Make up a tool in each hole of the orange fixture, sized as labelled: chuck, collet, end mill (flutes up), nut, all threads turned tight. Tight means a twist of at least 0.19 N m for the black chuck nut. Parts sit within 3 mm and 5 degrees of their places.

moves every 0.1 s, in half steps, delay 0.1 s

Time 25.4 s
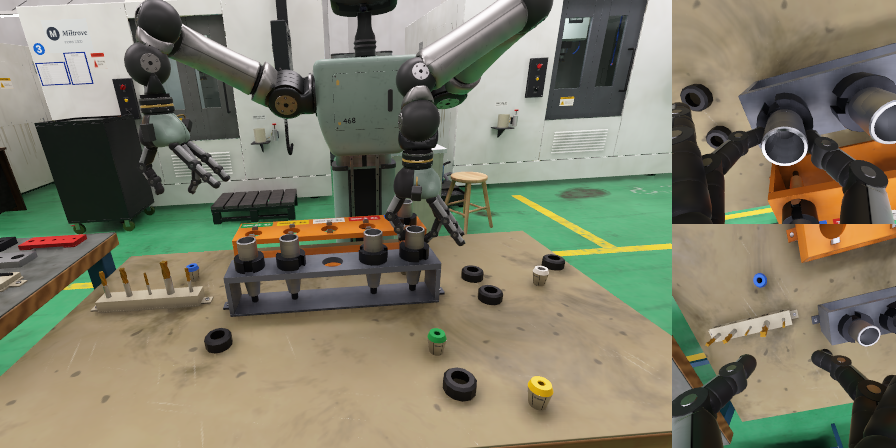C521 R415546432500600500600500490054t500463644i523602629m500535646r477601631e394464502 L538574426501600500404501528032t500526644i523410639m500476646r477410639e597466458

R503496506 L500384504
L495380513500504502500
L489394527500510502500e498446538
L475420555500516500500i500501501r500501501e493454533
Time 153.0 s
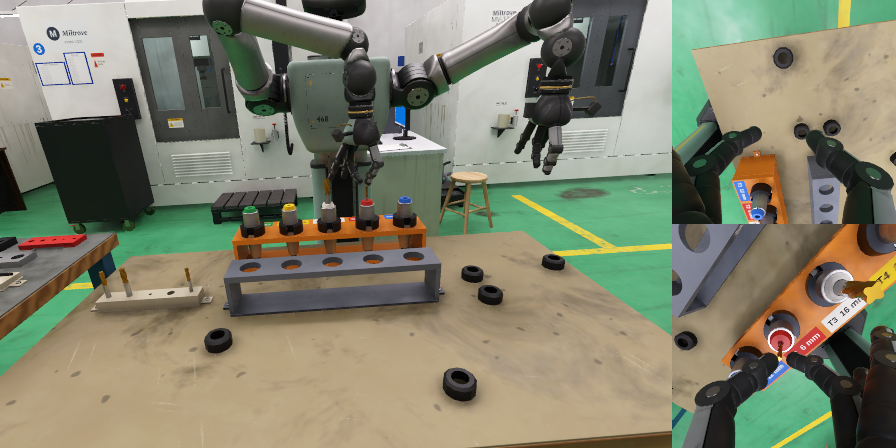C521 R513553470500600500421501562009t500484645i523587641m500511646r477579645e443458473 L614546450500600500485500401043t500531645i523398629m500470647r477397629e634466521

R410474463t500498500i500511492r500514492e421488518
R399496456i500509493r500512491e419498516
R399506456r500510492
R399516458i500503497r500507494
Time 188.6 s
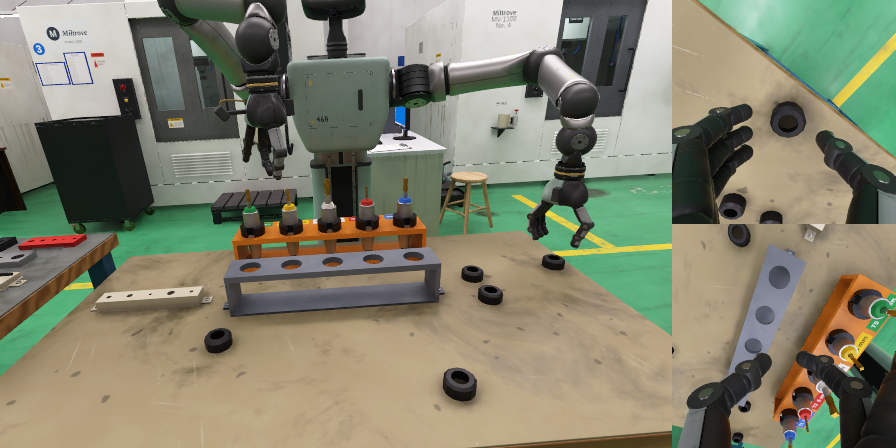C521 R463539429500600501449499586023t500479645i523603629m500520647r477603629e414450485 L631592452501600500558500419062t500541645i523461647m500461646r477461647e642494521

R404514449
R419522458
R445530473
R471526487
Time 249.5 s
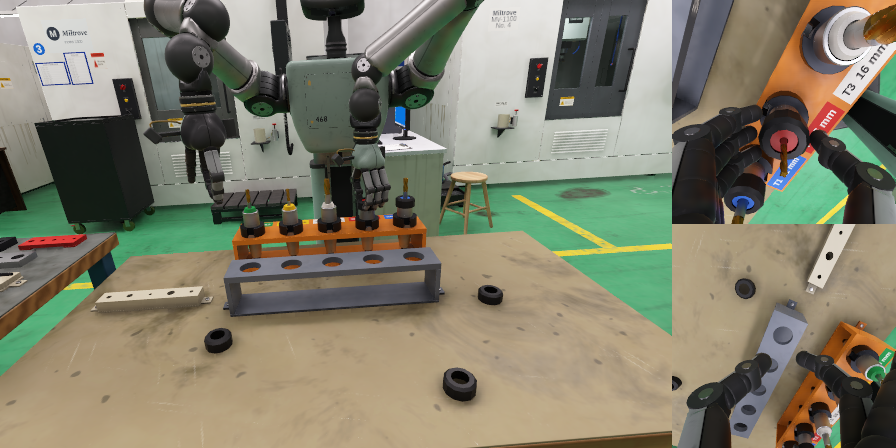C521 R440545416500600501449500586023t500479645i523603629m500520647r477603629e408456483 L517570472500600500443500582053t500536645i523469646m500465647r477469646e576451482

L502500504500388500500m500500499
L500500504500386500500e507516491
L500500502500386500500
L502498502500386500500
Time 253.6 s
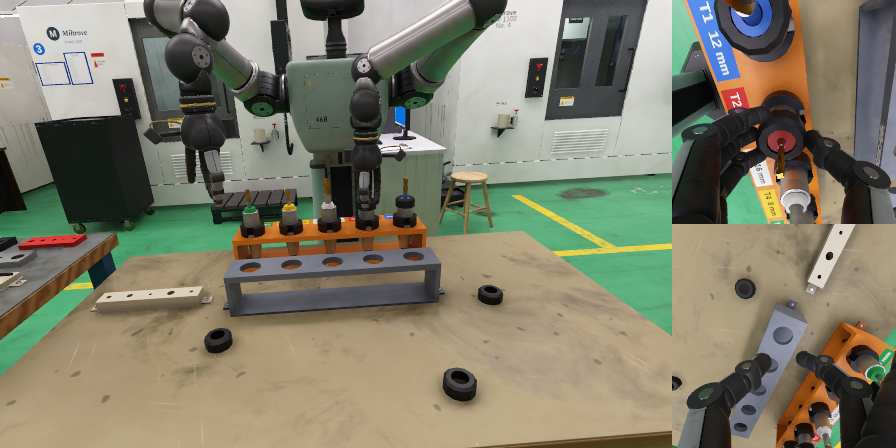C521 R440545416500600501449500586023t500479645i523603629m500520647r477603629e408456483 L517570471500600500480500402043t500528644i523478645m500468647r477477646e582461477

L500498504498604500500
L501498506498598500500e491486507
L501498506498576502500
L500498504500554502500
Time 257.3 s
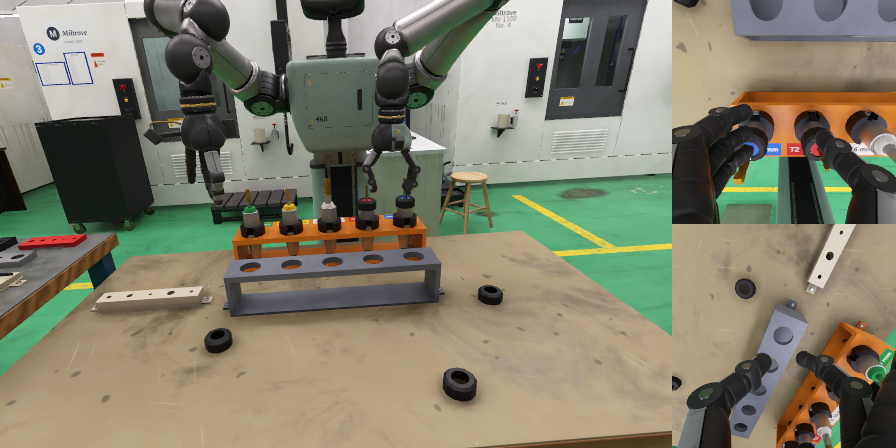C521 R440546416500600501449500586023t500479645i523603629m500520647r477603629e408456483 L532558458500600501400500498062t500541645i523461647m500461647r477462647e592451488

L561528450498458498500e535540490
L563530449500458500500e539550486
L563532449500460500500e539556486
L563532451500460498500e535556486
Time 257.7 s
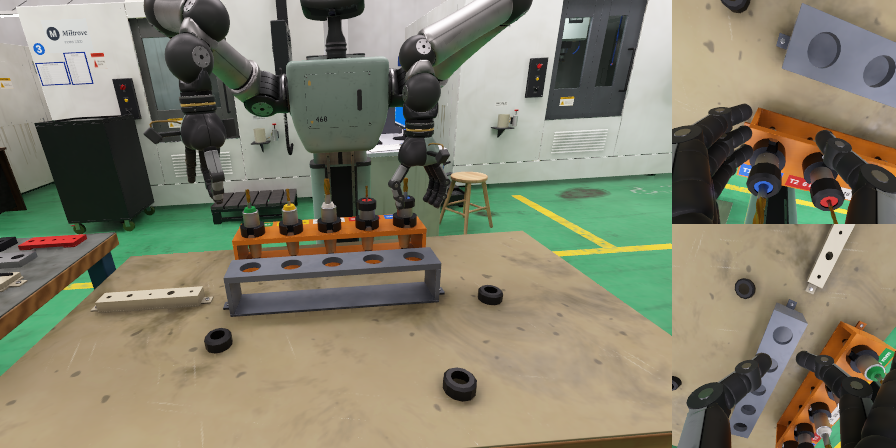C521 R440545416500600500449500586023t500479645i523603629m500520647r477603629e408456483 L544564448500600501404500471062t500541645i523461647m500461647r477462647e600459486

L562532454500458498500
L559530452498458498500
L559532452498460498500
L559534452498460500500e513542489
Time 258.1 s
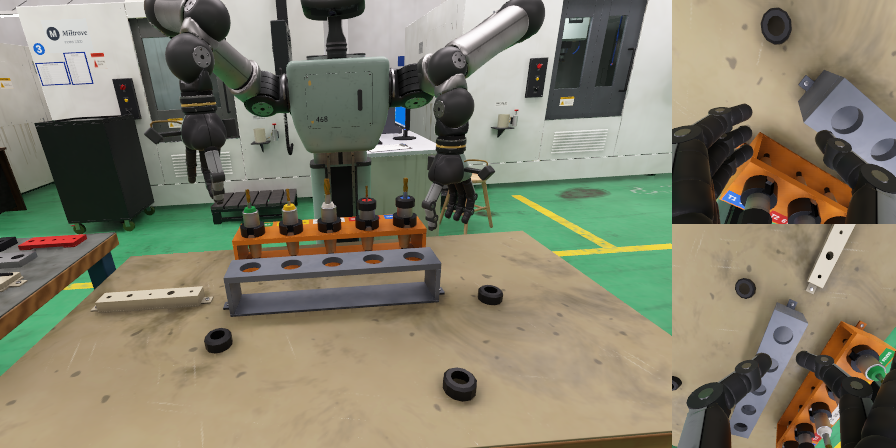C521 R440545416500600501449500586023t500479645i523603629m500520647r477603629e408456483 L557571437500600501418501443062t500541645i523461647m500461647r477462647e607469484

L560538454500460500500e515552486
L558540456500460500500
L556544456498458498500
L552546461498460498500
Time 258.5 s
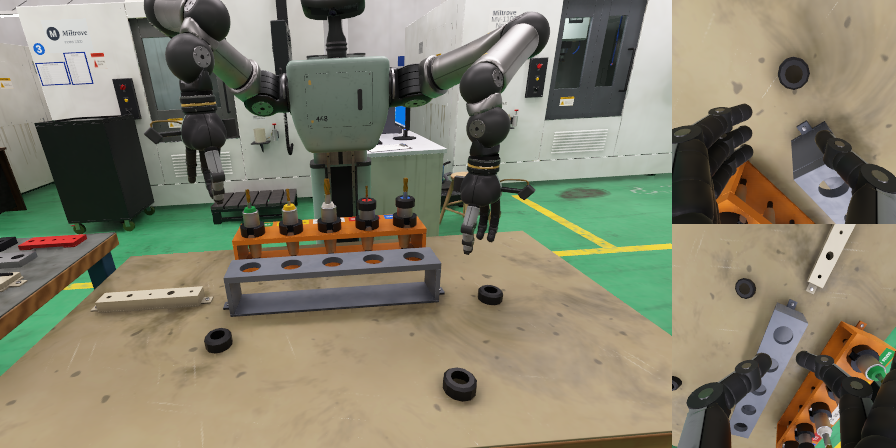C521 R440545416500600501449500586023t500479645i523603629m500520647r477603629e408456483 L571581424499600501443501418062t500541645i523461647m500461647r477462647e610478482

L539546470500466498500
L524542481500474500500
L509524493498486500500
hold
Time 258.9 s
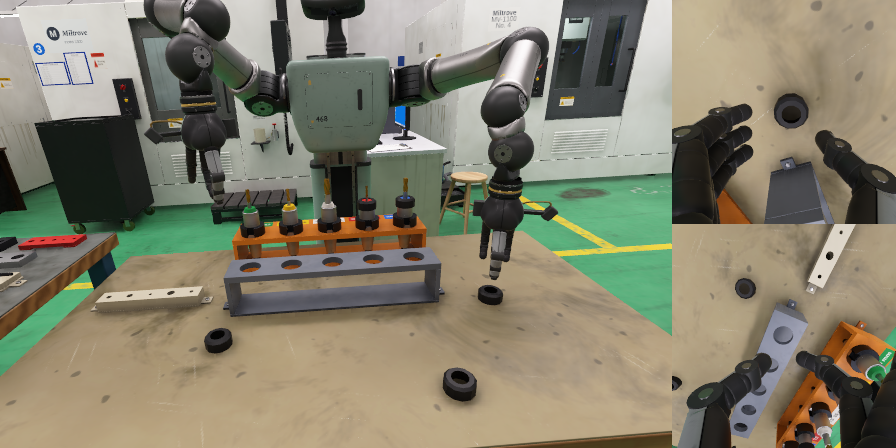C521 R440545416500600501449500586023t500479645i523603629m500520647r477603629e408456483 L579591418500600502463501407062t500541645i523461647m500461647r477461647e609486479

hold
hold
hold
L498498500
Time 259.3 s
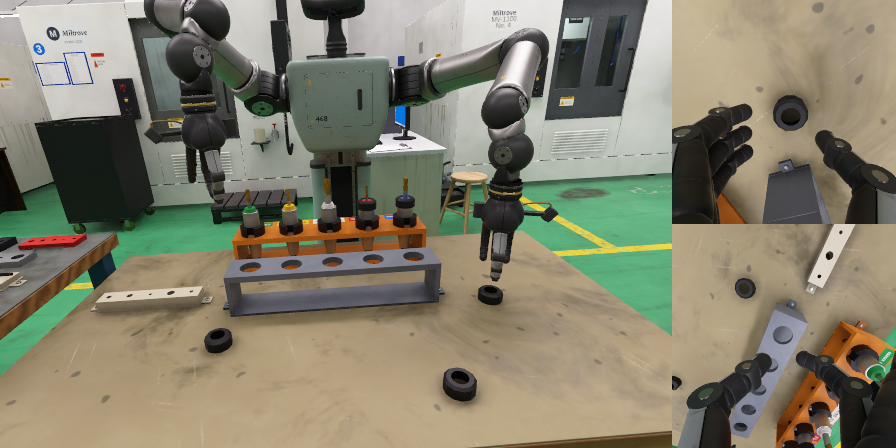C521 R440545416500600500449500586023t500479645i523603629m500520647r477603629e408456483 L579591418500600501464500407062t500541645i523461647m500461647r477461647e609487479

L496498500
hold
hold
hold
L498516498
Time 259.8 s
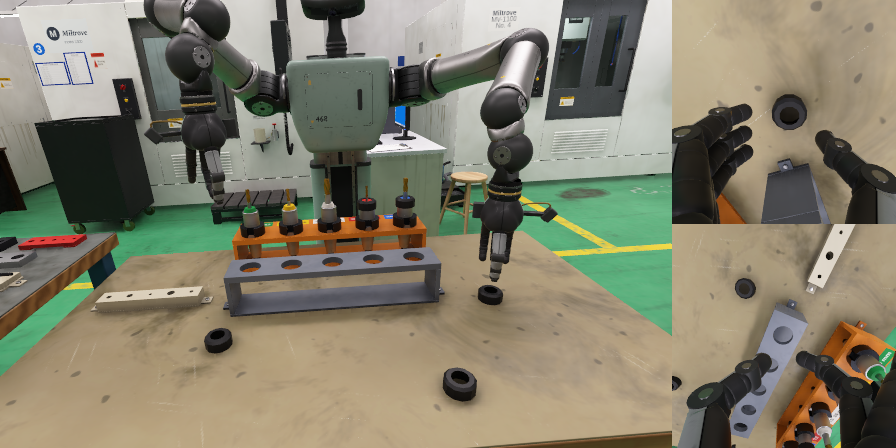C521 R440545416500600501449500586023t500479645i523603629m500520647r477603629e408456483 L578591418500600501464500407062t500541645i523461647m500461647r477461647e609487479

L496534496e491538487
L495546494
L496550496498498498500
L498540500
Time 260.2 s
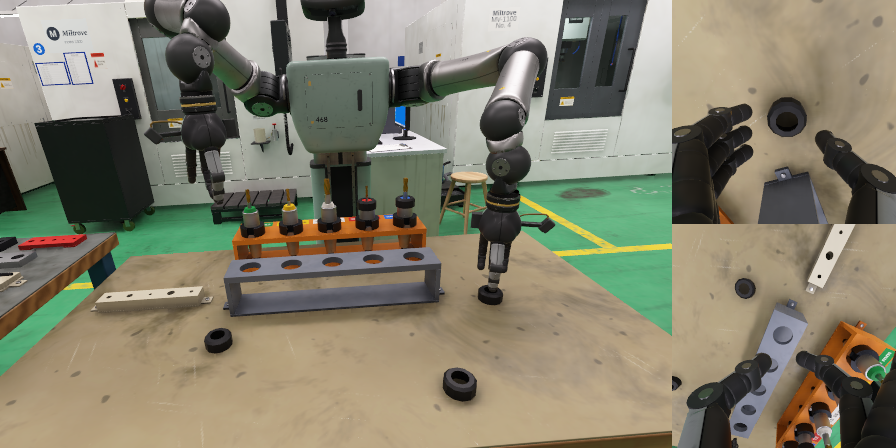C521 R440545416500600501449500586023t500479645i523603629m500520647r477603629e408456483 L578597417500600501464501407062t500541645i523461647m500461647r477461647e608493478

L500530504
L500522502
L500518502
L500510502
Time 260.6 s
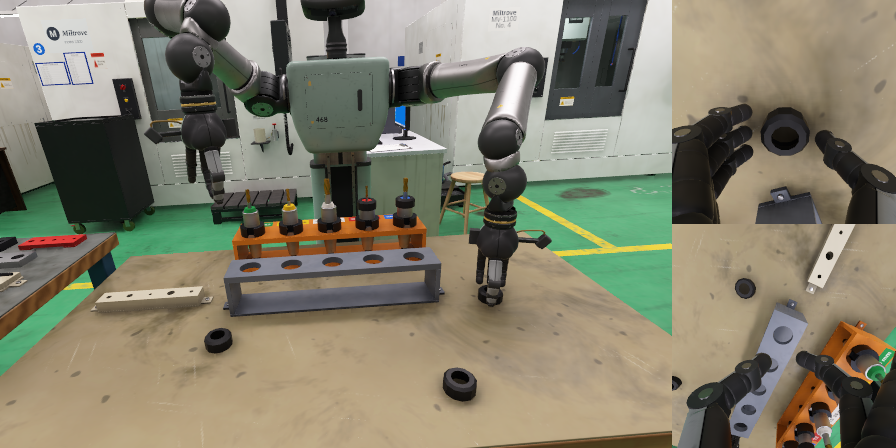C521 R440545416500600501449500586023t500479645i523603629m500520647r477603629e408456483 L577604417500600500464500407062t500541645i523461647m500461647r477461647e607497476

hold
hold
hold
Lt500497500i500504500m500504500r500504500
L498498502500502500500t500493500i500507500m500507500r500507500
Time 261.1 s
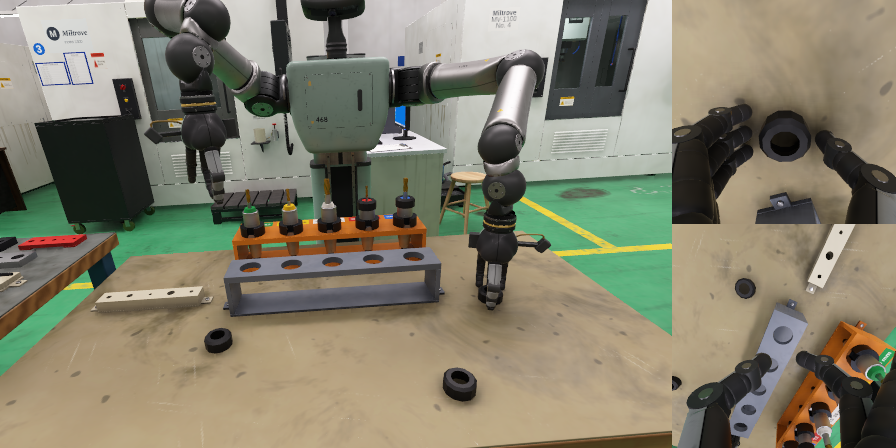C521 R440545416500600501449500586023t500479645i523603629m500520647r477603629e408456483 L577607417500600500464500407062t500541645i523461647m500461647r477462647e607498476

Lt500490500i500510500m500510500r500510500
Lt500488500i500511500m500511500r500511500
Lt500498500i500501500m500501500r500501500
Lt500493498i500502499m500503499r500502499
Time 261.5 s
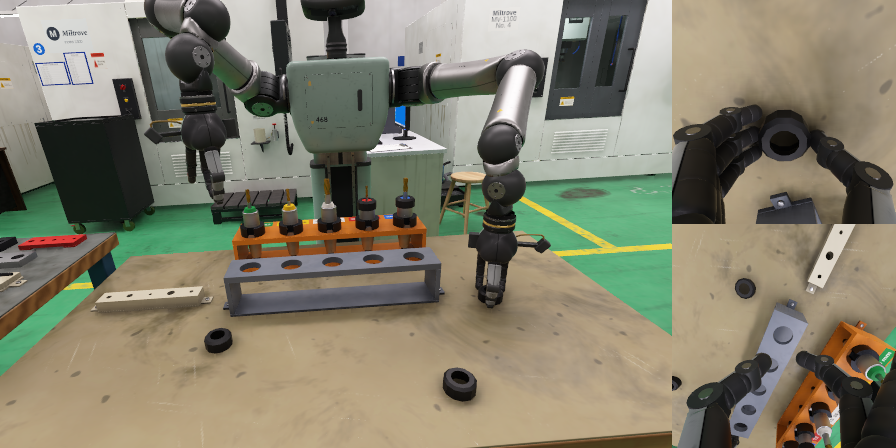C521 R440545416500600501449500586023t500479645i523603629m500520647r477603629e408456483 L577607417500600500464500407045t500532646i523472647m500469647r477472647e607498476

L500498502t500484495i500506498m500509498r500506498
Lt500476492i500511497m500514497r500512497
hold
L500494502500498500500t500478492i500510498m500522495r500511497
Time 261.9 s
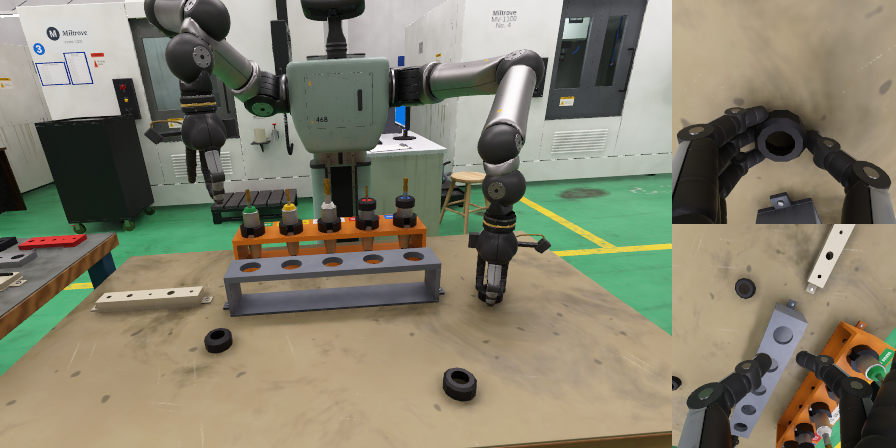C521 R440545416500600501449500586023t500479645i523603629m500520647r477603629e408456483 L577607416500600500464500407043t500528644i523476645m500467647r477476646e607498476

L498472504500492500500
L494448505500484500500i500508498
L483430510500476500500
L472422519500468500500
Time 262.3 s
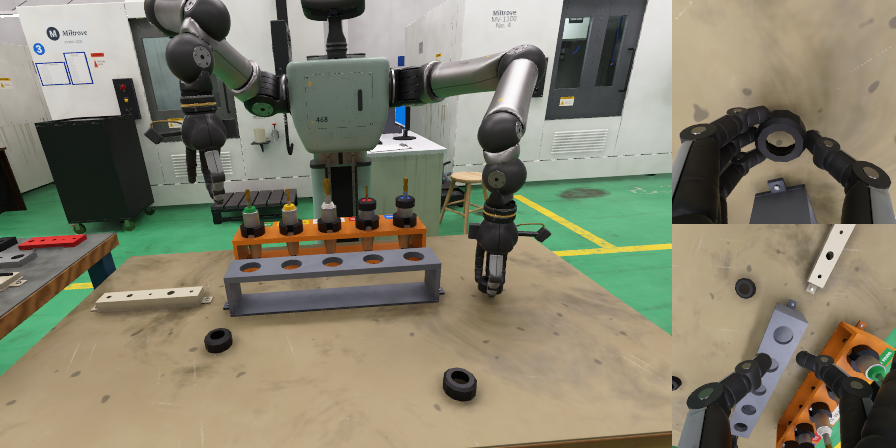C521 R440545416500600501449500586023t500479645i523603629m500520647r477603629e408456483 L576599417500600500472500404042t500528644i523478645m500468647r477477645e608495477

L459426528500464500500
L447436533500464500500
L439446536500466500500e488466499
L434452539500464500500e479458496
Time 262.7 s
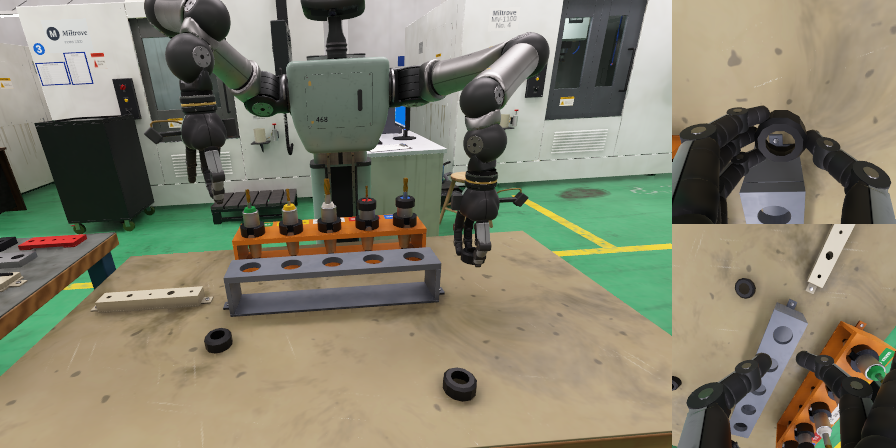C521 R440545416500600501449500586023t500479645i523603629m500520647r477603629e408456483 L567585423500600499498499400042t500528644i523478645m500468647r477477645e610489479

L432454543502464500500e475458494
L432456543502464502500e473462495
L432456543500464502500e473468495
L434458543500464500500e465462493
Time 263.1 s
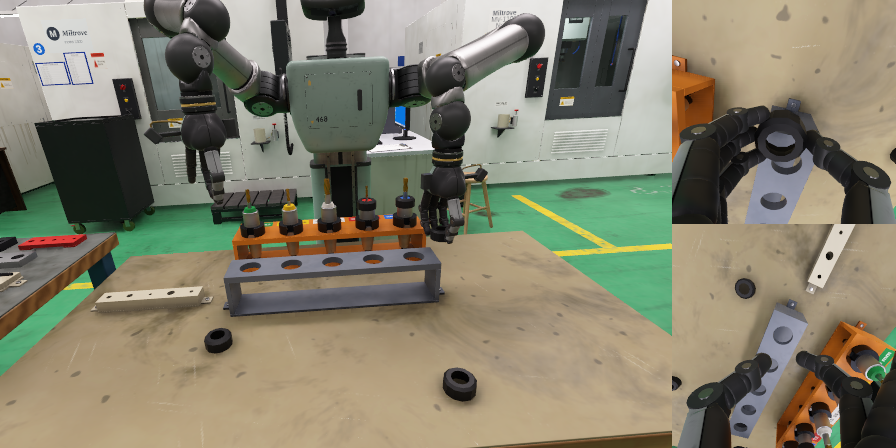C521 R440545416500600501449500586023t500479645i523603629m500520647r477603629e408456483 L552575432500600500525500403042t500528644i523478645m500468647r477477645e606480479

L434458543502464500500e465464493
L432456541502464502500e461464494
L432456543500464502500e462460498
L432456543500464500500e457468494
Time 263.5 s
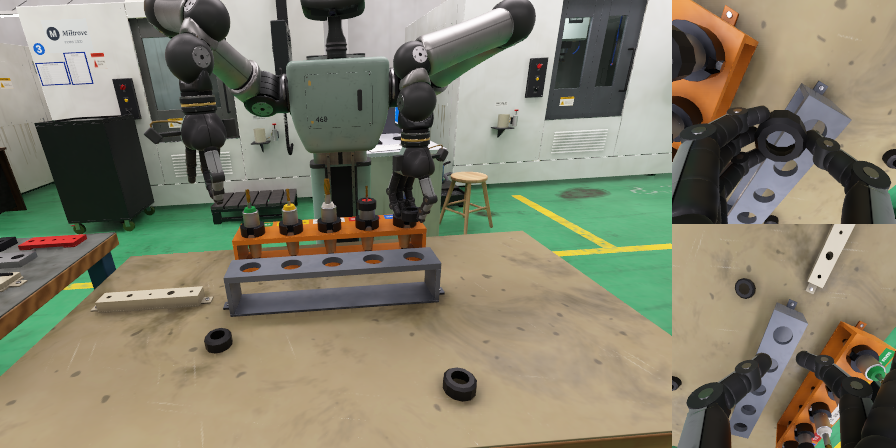C521 R440545416500600501449500586023t500479645i523603629m500520647r477603629e408456483 L538566441500600500551500414042t500528644i523478645m500468647r477477645e599471479

L434458543502464500500e455468496
L434456543502464502500e452460501
L436456543500464500500e456468500
L434456543500464500500e454474499
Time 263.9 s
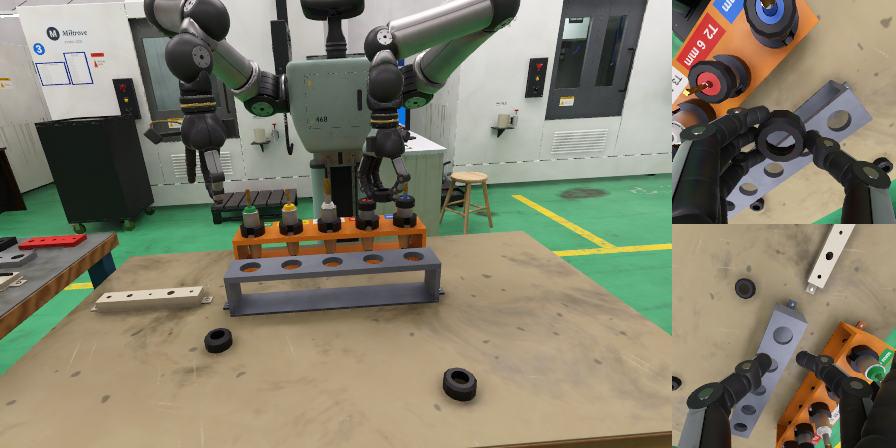C521 R440545416500600501449500586023t500479645i523603629m500520647r477603629e408456483 L523557450500600500572500431042t500528644i523478645m500468647r477477645e590463479

L434458543500464502500e448464505
L434458543500464502500e448464507
L434456545502464500500e450476503
L434458543502464500500e450486501
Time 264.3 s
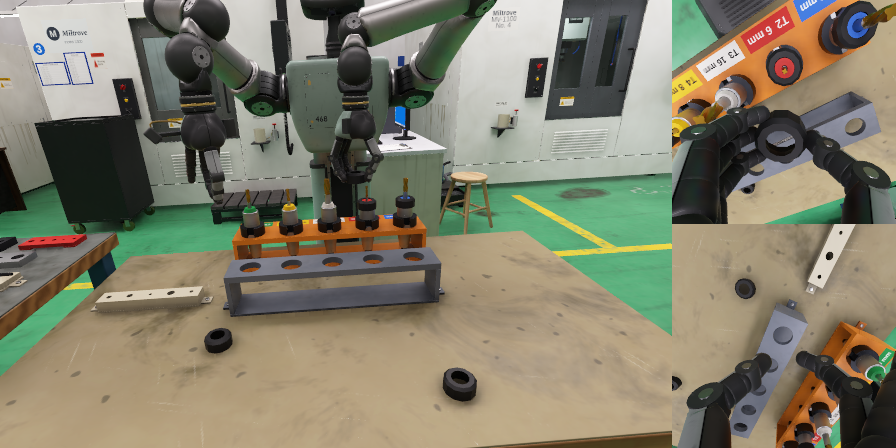C521 R440545416500600501449500586023t500479645i523603629m500520647r477603629e408456483 L508548460500600500588499453042t500528644i523478645m500468647r477477645e579455480

L432468543500464502500e447492497
L436482543500466502500e446486501
L453504533500472500500e452486505
L474524521500478500500e470502497
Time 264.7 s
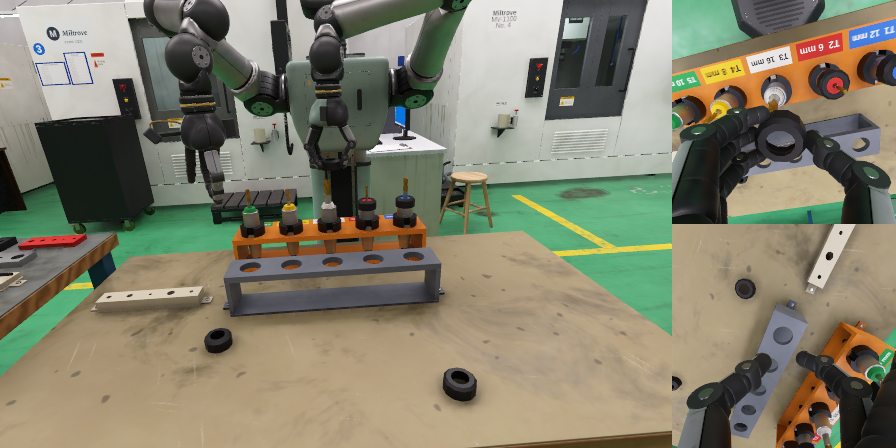C521 R440545416500600501449500586023t500479645i523603629m500520647r477603629e408456483 L494543469500600500597500477042t500528644i523478645m500468647r477477645e568451480

L489520511
L500506502
L504498502500500502500
Lt500479493m500522494
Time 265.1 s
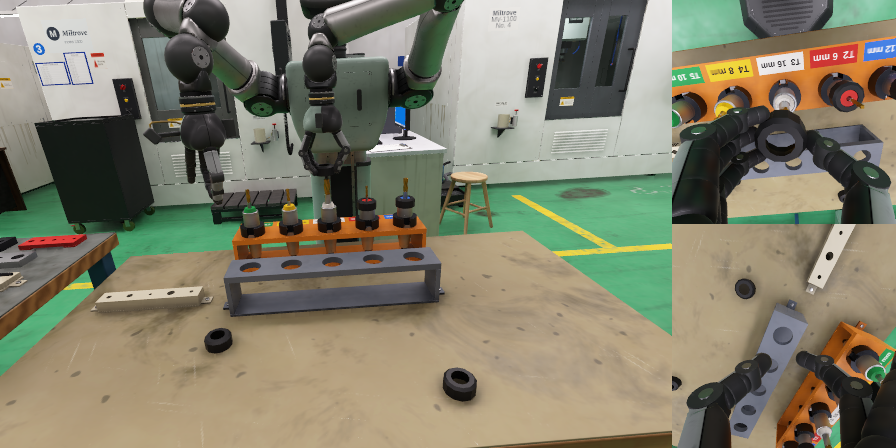C521 R440545416500600501449500586023t500479645i523603629m500520647r477603629e408456483 L492547470500600500599500485042t500528644i523478645m500468647r477477645e563452480

L502500502
L504518500
L508538499
L508548501
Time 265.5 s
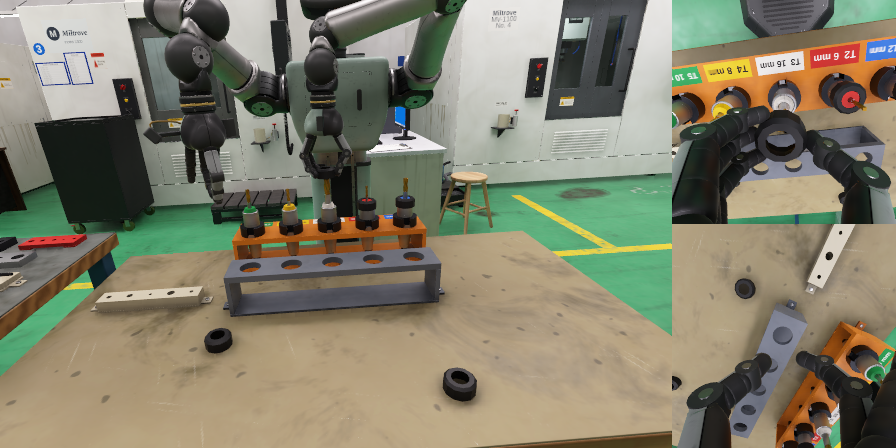C521 R440545416500600500449500586023t500479645i523603629m500520647r477603629e408456483 L492550470500600500599500485042t500528644i523478645m500468647r477477645e564453479

L504544504
L502524504
hold
L502498504
